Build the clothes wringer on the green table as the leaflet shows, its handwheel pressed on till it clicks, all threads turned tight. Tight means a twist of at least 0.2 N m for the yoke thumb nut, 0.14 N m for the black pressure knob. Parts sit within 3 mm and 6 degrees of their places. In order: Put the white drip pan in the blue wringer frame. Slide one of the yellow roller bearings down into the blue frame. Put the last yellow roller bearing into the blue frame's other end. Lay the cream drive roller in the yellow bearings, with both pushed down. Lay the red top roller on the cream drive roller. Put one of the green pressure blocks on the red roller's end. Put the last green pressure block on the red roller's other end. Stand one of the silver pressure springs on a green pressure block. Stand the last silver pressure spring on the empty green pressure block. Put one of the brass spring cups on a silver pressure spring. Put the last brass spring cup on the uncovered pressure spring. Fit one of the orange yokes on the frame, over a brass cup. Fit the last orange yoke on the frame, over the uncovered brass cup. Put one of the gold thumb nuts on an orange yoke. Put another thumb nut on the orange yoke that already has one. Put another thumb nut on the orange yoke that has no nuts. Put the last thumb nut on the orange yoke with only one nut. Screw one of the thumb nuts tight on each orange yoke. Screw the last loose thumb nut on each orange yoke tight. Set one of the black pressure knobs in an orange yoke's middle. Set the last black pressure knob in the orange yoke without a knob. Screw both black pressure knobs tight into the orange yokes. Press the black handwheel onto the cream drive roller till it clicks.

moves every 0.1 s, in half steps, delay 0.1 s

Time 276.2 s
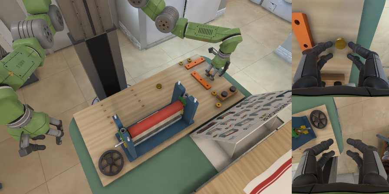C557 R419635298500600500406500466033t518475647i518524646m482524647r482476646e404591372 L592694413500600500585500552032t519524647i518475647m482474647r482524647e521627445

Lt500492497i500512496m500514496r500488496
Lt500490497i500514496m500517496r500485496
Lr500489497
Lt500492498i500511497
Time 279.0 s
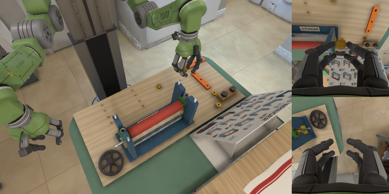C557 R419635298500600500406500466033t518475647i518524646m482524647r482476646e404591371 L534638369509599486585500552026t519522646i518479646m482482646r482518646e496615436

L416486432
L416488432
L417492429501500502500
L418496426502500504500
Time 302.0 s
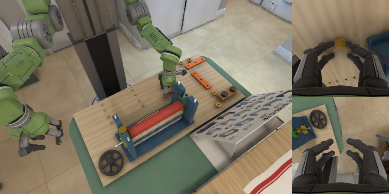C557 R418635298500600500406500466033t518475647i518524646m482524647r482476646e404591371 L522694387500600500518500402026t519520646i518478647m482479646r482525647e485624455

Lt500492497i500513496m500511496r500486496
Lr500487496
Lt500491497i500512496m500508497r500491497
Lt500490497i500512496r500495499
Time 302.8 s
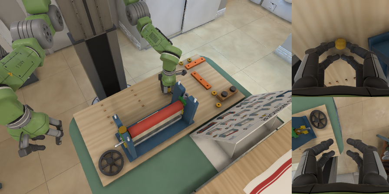C557 R419635298500600500406500466033t518475647i518524646m482524647r482476646e404591371 L522694387500600500517501402024t519520646i518480646m482492642r482509643e485624455

L498462501t500495499i500505499m500494502r500506502
L494434496497504499500t500496499i500504499m500494502r500506502
L488412488496510500500i500504499r500505501
L482400477496516500500t500497499i500504499m500496501r500504501
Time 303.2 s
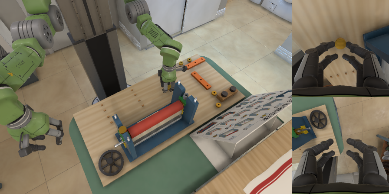C557 R419635298500600500406500466033t518475647i518524646m482524647r482476646e404591371 L521682386500600499514499401025t519520646i518479646m482485645r482515645e485621456

L477398466495524498500i500503499
L476400460492530497500e508476477
L479400457492536497500t500498500m500498501r500501501e510482467
L486400452492542497500e513482455
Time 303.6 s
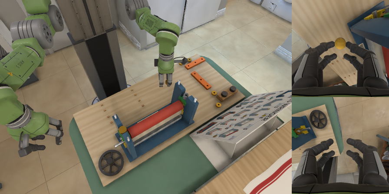C557 R419635298500600500406500466033t518475647i518524646m482524647r482476646e404591371 L516660378502600493493493400026t519520647i518478646m482483645r482517645e486615451

L496404450494548496500e519474444
L509408446498554494500t500498499i500503500r500501500e525466432
L530416443502562495500
L552430445505570496500
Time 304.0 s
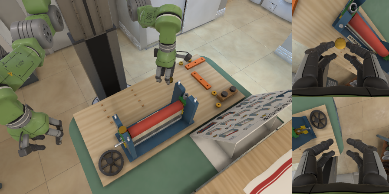C557 R419635298500600500406500466033t518475647i518524646m482524647r482476646e404591371 L518641366502600491455493411026t519520647i518478647m482482646r482518646e491607438

L572460454508572494500i500503499
L583500464509568496500
L570532476510554498500
L540542487506536498500
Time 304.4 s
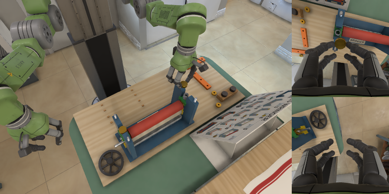C557 R419635298500600500406500466033t518475647i518524646m482524647r482476646e404591372 L533639357501600498419499441026t519521647i518478647m482482646r482519646e500597425

L514534496501518497500
L501518502
L497504503497502499500
hold
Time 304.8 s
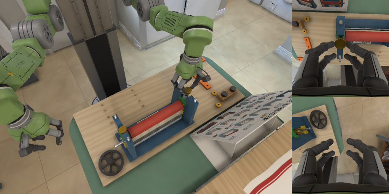C557 R419635298500600500406500466033t518475647i518524646m482524647r482476646e404591372 L535644356501600499415500448026t519521647i518478647m482482646r482519646e500599424

hold
L502504504
L502508504501500502500
L501512506503500503500
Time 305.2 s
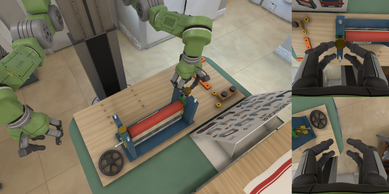C557 R419635298500600500406500466033t518475647i518524646m482524647r482476646e404591372 L535645356501600499414500448026t519521647i518478647m482482646r482519646e500599425

L501514506503500503500
L500516504
L499518503
L499520503
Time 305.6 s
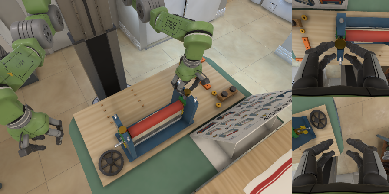C557 R419635298500600500406500466033t518475647i518524646m482524647r482476646e404591372 L535648357500600500414500448026t519521647i518478647m482482646r482519646e501601424

L499518503
L500516504
L502510504
hold
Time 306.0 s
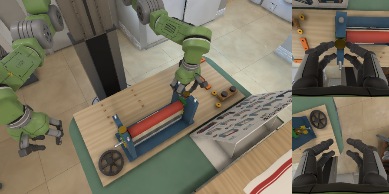C557 R419635298500600500406500466033t518475647i518524646m482524647r482476646e404591372 L535652357500600500414500448026t519521647i518479647m482482646r482519646e501603425

L499502503
hold
L499500503
hold
L499500503500498500500
hold
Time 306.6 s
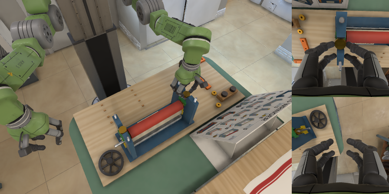C557 R419635298500600500406500466033t518475647i518524646m482524647r482476646e404591372 L535652357500600500415500448026t519520646i518478646m482482646r482519646e500603425

hold
L499500503i500502500
Lt500499500i500501500
Lt500501500i500499500
Lt500502500i500499500m500498500r500502500
Lt500502500i500498500m500497500r500503500
Lt500503500i500497500m500496500r500504500
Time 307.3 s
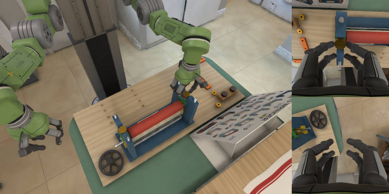C557 R419635298500600500406500466033t518475647i518524646m482524647r482476646e404591372 L535652357500600500415500447029t519522647i518477647m482481646r482520646e500603425

Lt500506500i500494500m500493500r500507500
Lt500506500m500492500r500507500
hold
hold
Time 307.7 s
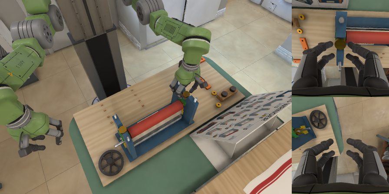C557 R419635298500600500406500466033t518475647i518524646m482524647r482476646e404591372 L535652357500600500415500447040t519528647i518472647m482474646r482526646e500603425

L499486503500498500500t500502500i500498500m500497501r500503501
L502474504500494500500
L513458510500476500500i500499500
L523448518500454500500r500501500
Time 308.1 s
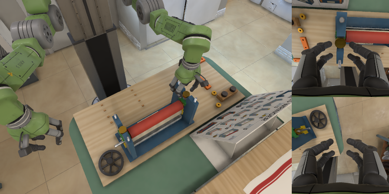C557 R419635298500600500406500466033t518475647i518524646m482524647r482476646e404591372 L535649357500600500417500444044t519530647i518470647m482470647r482529647e501601424

L530460524500436500500
L533480527500428500500
L537496530500424500500
L536506532499424498500
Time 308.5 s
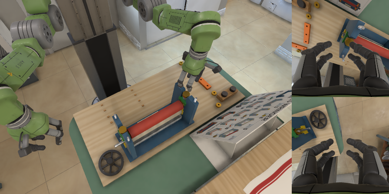C557 R419635298500600500406500466033t518475647i518524646m482524647r482476646e404591372 L542642361500600500452500412044t519530647i518470647m482470647r482530647e504600426

L532514534499424498500
L532518534500424500500
L531522537500422500500e510520513
L531526537500422500500
